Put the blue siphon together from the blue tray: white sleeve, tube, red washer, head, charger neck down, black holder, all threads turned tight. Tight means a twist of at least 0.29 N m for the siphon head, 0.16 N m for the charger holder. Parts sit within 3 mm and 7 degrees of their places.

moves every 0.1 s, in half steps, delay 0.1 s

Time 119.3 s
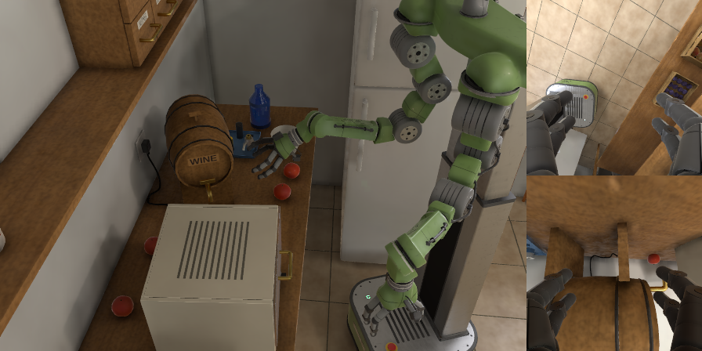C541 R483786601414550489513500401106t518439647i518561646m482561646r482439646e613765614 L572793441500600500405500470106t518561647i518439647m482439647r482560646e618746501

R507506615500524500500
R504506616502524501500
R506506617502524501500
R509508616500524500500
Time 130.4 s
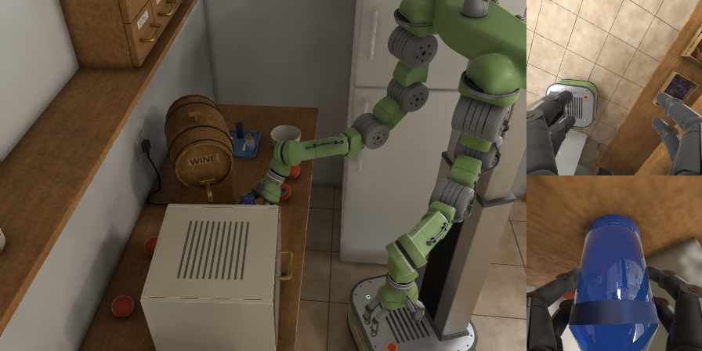C541 R479803543449575457565500424077t519453646i518545646m482543646r482455646e582760601 L573793440500600500405500470106t518561647i518439647m482439647r482560646e618747501

Rt500499500i500501500m500501500r500499500
R503500503500500500500t500499500i500501500m500502500r500499500
Rt500499500i500502500m500502500r500499500
R502500501500498500500t500498500i500502500m500502500r500499500
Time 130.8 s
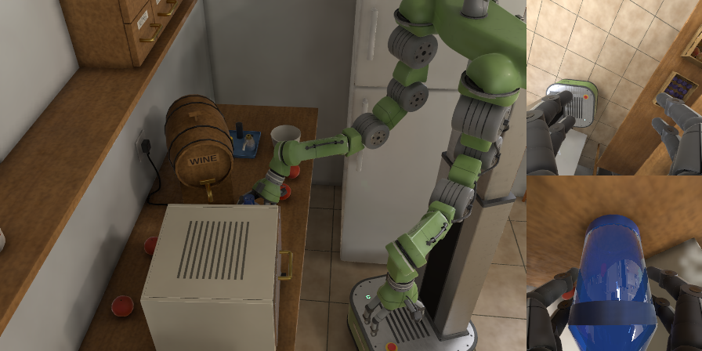C541 R479804543450575457565501424082t519450646i518547646m482545646r482452647e581760601 L573793441500600500405500470106t518561647i518439647m482439647r482560646e618747501

Rt500492500i500508500m500510500r500492500
R501498503500502500500t499488500i500513500m500515500r500485499
Rt499489500i500513500m500515500r500486500
R502496501499500502500i500508500m500509500r500492500
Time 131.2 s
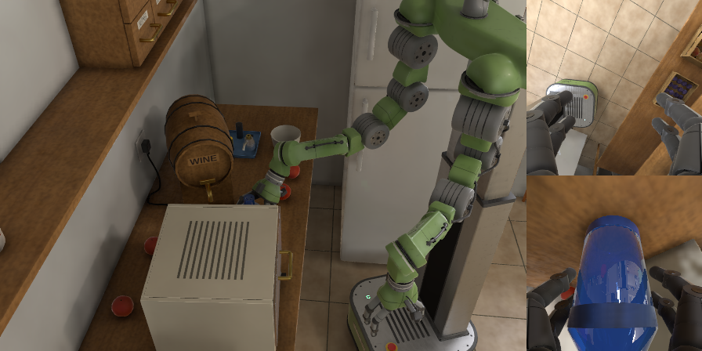C541 R479804543450575457565501424097t519442646i518555647m482554647r482444647e581760601 L573793440500600500405500470106t518561647i518439647m482439647r482560646e618747501

Rt500498500r500498500
R502498501498500499500t500501500
R501500503t500501500
R501500503502498501500
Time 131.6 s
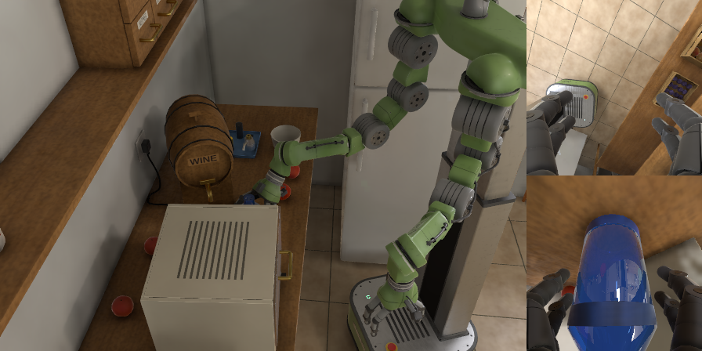C541 R479804543450575457565500424110t518437646i518563647m482563647r482437647e582760601 L573793440500600500405500470106t518561647i518439647m482439647r482560646e618747501

R512484512
R531454527500502500500
R547430541496504498500
R555420549
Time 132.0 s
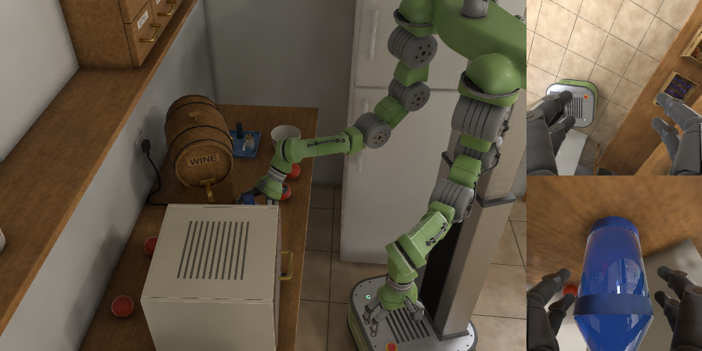C541 R482800545449575457565501424110t518437646i518563647m482563647r482437647e584760603 L572793440500600500405500470106t518561647i518439647m482439647r482560646e618747501

R545434540
R523466522
R506490507
hold
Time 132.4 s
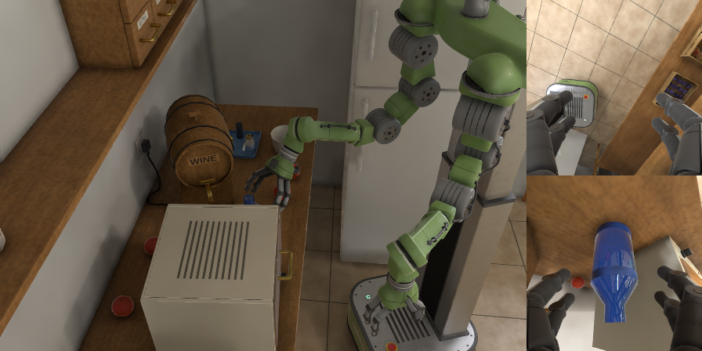C541 R491787553449575457564500423110t518437646i518563647m482563647r482437647e592759607 L573793441500600500405500470106t518561647i518439647m482439647r482560646e618747501

hold
hold
hold
R505496502
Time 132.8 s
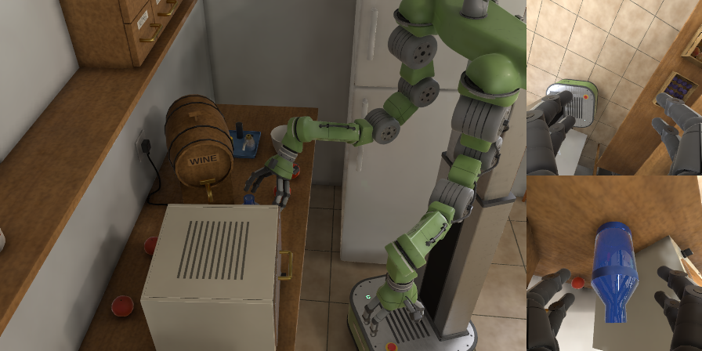C541 R490788552450575457564500424110t518437646i518563647m482563647r482437647e592759607 L572793440500600500405500470106t518561647i518439647m482439647r482560646e618747501

hold
hold
hold
R503490543502506496500t500503500i500498500m500498500r500503500
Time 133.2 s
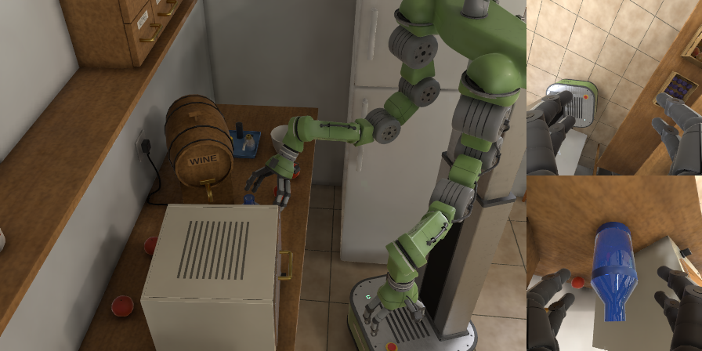C541 R490787553450575457564500424110t518437646i518563647m482563647r482437647e592759607 L573793440500600500405500470106t518561647i518439647m482439647r482560646e618747501

R503482585502514490500t500508500i500492500m500492500r500509500
R497486608503518488500t500511500i500489500m500488500r500512500
R488496613503520488500t500509500i500489500m500488500r500512500
R484502613504520486500t500506500i500488500m500488500r500512500
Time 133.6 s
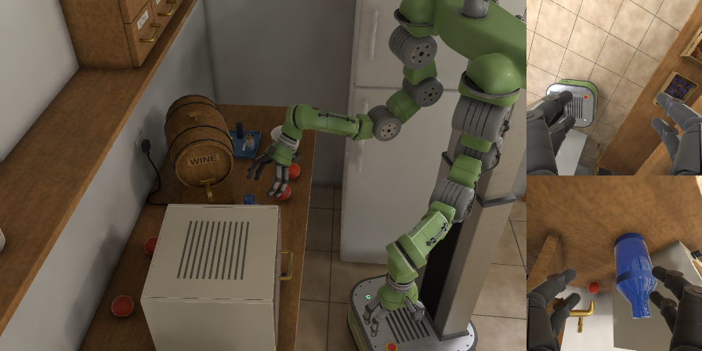C541 R490785569450578463557497418092t518447646i518554647m482554647r482447647e593758610 L573793440500600500405500470106t518561647i518439647m482439647r482560646e618747501

R483504611502520486500t500504500i500488500m500488500r500512500
R481504610504522486500t500505500i500488500m500488500r500512500
R483502611504522486500t500507500i500488500m500488500r500512500
R485502610504520486500t500508500i500488500m500488500r500512500
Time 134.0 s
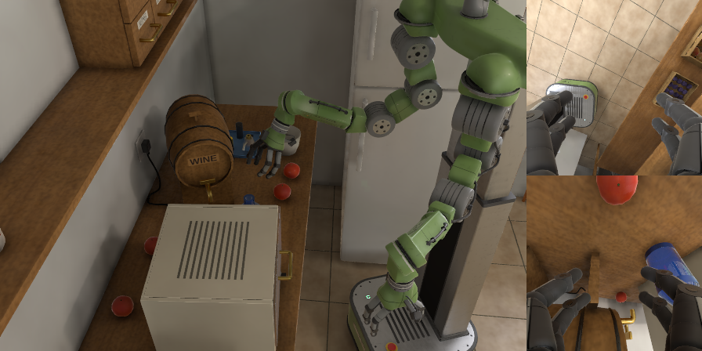C541 R486786592454584471544493410071t518453646i518540647m482539647r482461647e590756613 L572793441500600500405500470106t518561647i518439647m482439647r482560646e618747501

R485502610504520486500t500509500i500488500m500488500r500512500
R484502609506522487500t500511500i500489500m500494500r500506500
R484502609505522489500t500512500i500495500m500495500r500505500
R484504609505522489500t500512500i500496500m500496500r500504500
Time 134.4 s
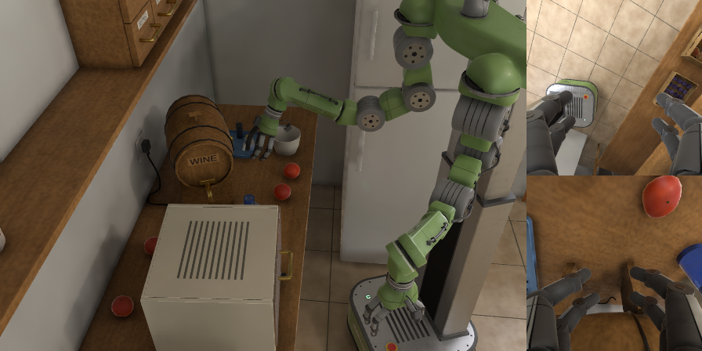C541 R482787615458589480529492405045t518465646i518526647m482528647r482472647e583753617 L573793441500600500405500470106t518561647i518439647m482439647r482560646e618747501

R484504609507522490500t500502500i500494499m500493499r500507499
R484502609506524492500t500510497i500481494m500480494r500519494
R484502609506524492500t500501500i500499500m500499500r500501500
R484502609506522492500t500510498i500492497m500491497r500508497
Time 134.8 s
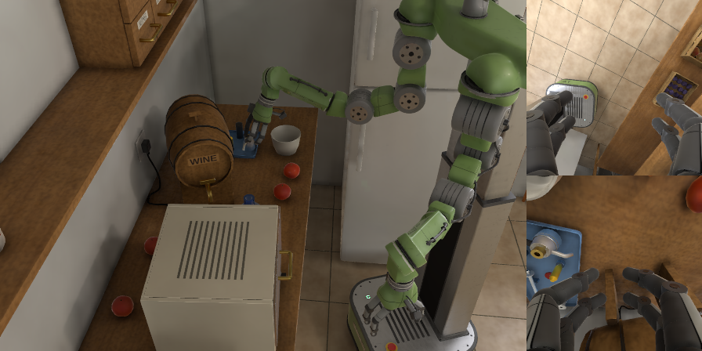C541 R479788638462592489513493401023t518476645i518515644m482515644r482485644e575750623 L572793441500600500405500470106t518561647i518439647m482439647r482560646e618747501

R484502609508522493500t500499502i500510503m500509503r500491503
R485502610506522492500t500499501
R485502605506522492500i500508502
R485500596506522492500
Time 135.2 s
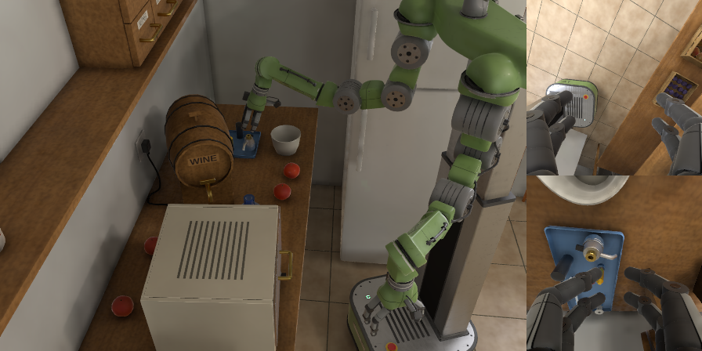C541 R475789661467595497498496400029t518477646i518522647m482522647r482478646e567745631 L572793441500600500405500470106t518561647i518439647m482439647r482560646e618747501

R488502580507518494500
R494500548505510498500r500499500
R499498517503504499500
Re498506499
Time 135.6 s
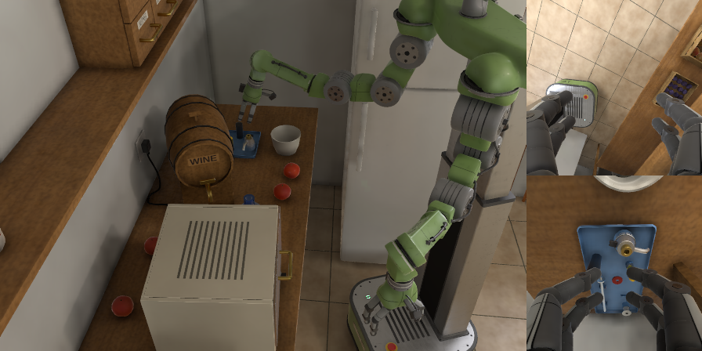C541 R473790675471596503487500401031t518476646i518524647m482523647r482476647e560740639 L572793441500600500405500470106t518561647i518439647m482439647r482560646e618747501

hold
hold
hold
hold
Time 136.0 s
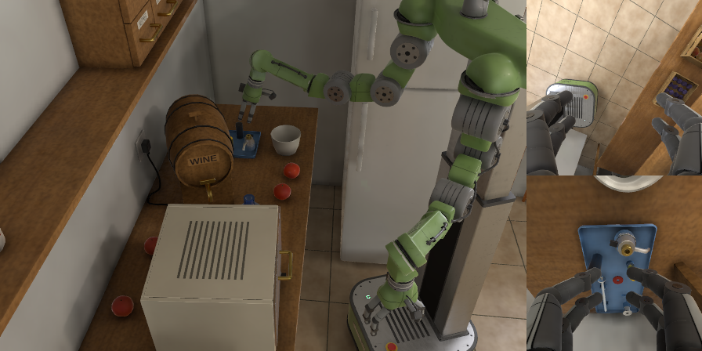C541 R473790675471596504487500401032t518476646i518524647m482523647r482476647e559740639 L573793441500600500405500470106t518561647i518439647m482439647r482560646e618747501

R501500498
R500500496
hold
hold
hold
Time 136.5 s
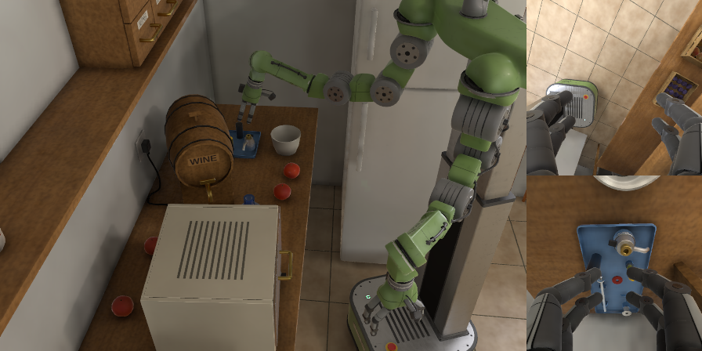C541 R472790675471596504487500401032t518476646i518524647m482523647r482476647e559740638 L572793441500600500405500470106t518561647i518439647m482439647r482560646e618747501

B502497502
B508489506
B517477513
B526465519
B533456524
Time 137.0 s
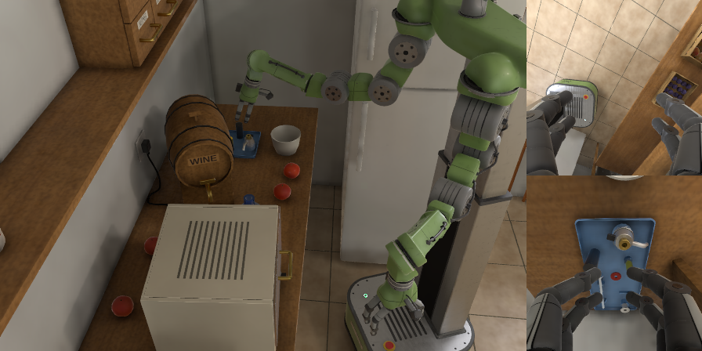C541 R468788674471596504489501401032t518476646i518524647m482523647r482476647e554740641 L572793442499600500405500468106t518561647i518439647m482439647r482560646e615747504

R490512511 B537451526
B537451526
B533455524
B527463521
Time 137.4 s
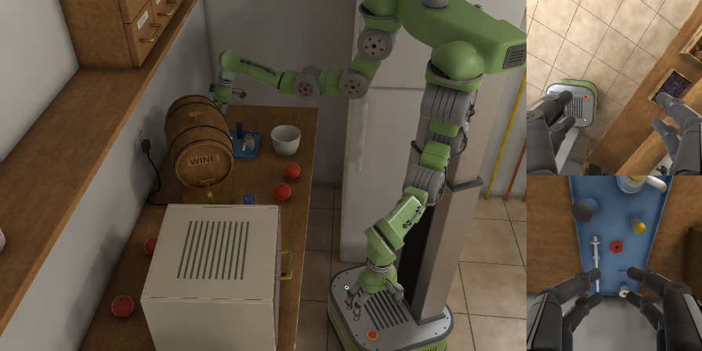C541 R440791679471596501496500400032t518476646i518524647m482523647r482476647e530740650 L561793455500600499408500461106t518561647i518439647m482439647r482560646e601747518

B520474515
B511486508
hold
hold
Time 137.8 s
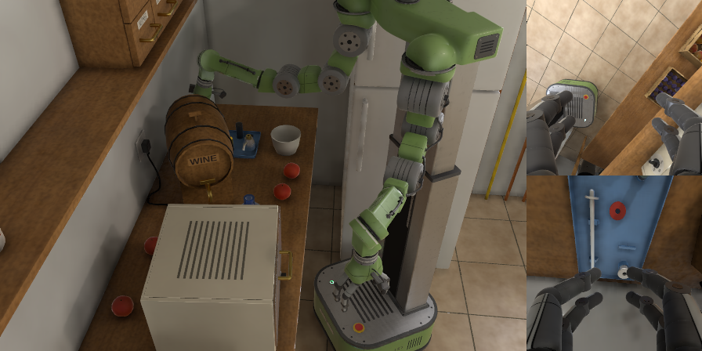C541 R424791679471596500500500400032t518476646i518524647m482523647r482476647e516740654 L555793461500600499410500457106t518561647i518439647m482439647r482560646e593747526

hold
hold
hold
hold
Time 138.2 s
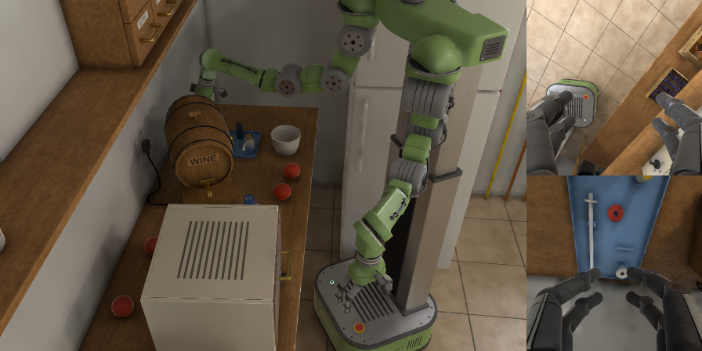C541 R426789678471596500500500400032t518476646i518524647m482523647r482476647e516740654 L557793460500600500410500457106t518561647i518439647m482439647r482560646e593747526

hold
hold
hold
hold
